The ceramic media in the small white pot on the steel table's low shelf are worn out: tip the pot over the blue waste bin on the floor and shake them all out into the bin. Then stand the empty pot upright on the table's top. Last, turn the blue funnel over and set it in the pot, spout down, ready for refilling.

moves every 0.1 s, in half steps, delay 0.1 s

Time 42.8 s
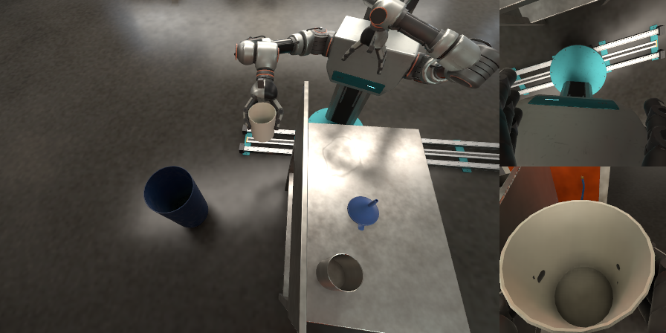C563 R505657368491551414401500511075t500451644i523541647m500543647r477545646e495673486 L610667451500600500411500547126t500576645i523426647m500426647r477426647e669632397

R516484504500498500500
R533464511500496500500
R548448515500494500500
R558440518500492500500
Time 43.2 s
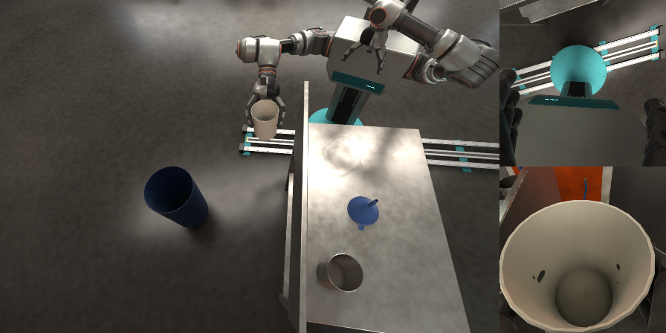C563 R508654369492551414400500509075t500451644i523541647m500543647r477545646e496671486 L610667451500600500412500547126t500576645i523426647m500426647r477426647e669632397

R568434520500492500500
R576434521500490500500
R584438522500488500500
R588444521500488500500
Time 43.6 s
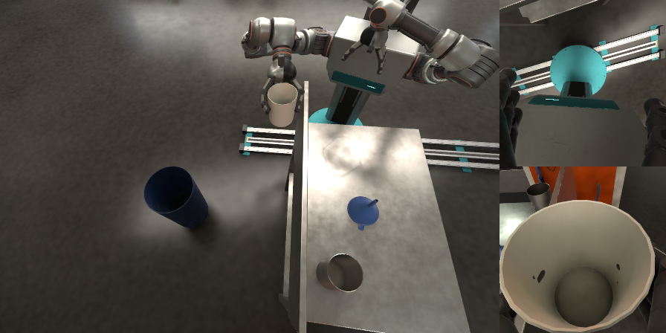C563 R523640374498551414400500503075t500451644i523541647m500543647r477545646e500663483 L610667451500600500412500547126t500576645i523426647m500426647r477426647e669632397

R594458521500488500500
R598474520500486500500
R601498516502486500500
R597522514500486500500
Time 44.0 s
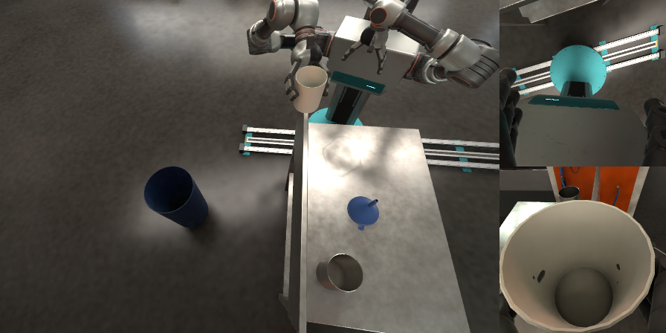C563 R543631378506551414400500493075t500451644i523541647m500543647r477545646e505656479 L610667451500600500412500547126t500576645i523426647m500426647r477426647e669632397

R593544511500486500500
R585558512500488500500
R575572513500490500500
R569580512500492498500
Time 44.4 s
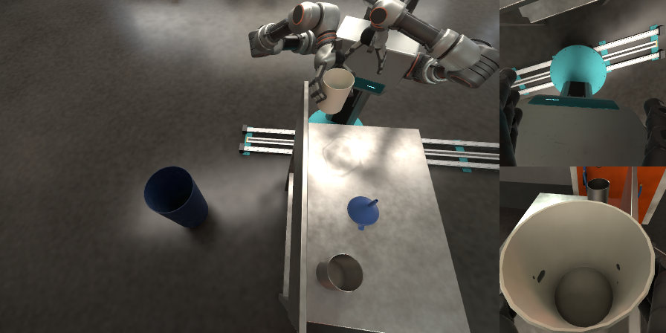C563 R564639381513551415401500484075t500451644i523541647m500543647r477545646e506658476 L610667451500600500412500547126t500576645i523426647m500426647r477426647e669632397

R561586511502494498500
R553592512502494500500
R547596513
R543596512
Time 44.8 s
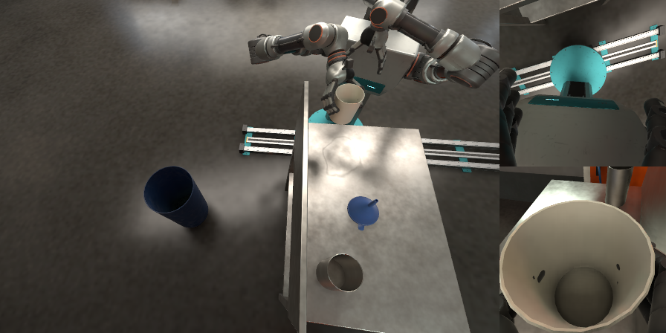C563 R578658384517551416402500480075t500451644i523541647m500543647r477545646e505665473 L610667451500600500412500547126t500576645i523426647m500426647r477426647e669632397

R539598510500498500500
R537600509500496500500
R531602508
R525600508e497540492
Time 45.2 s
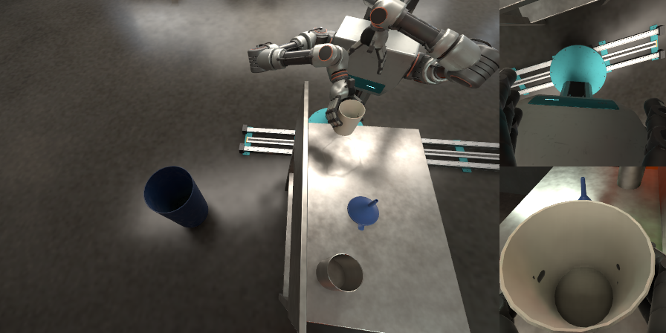C563 R587680386519550416402500478075t500451644i523541647m500543647r477545646e504674470 L610667451500600500412500547126t500576645i523426647m500426647r477426647e669632397

R515594506
R504582503
R498562502
R500542500
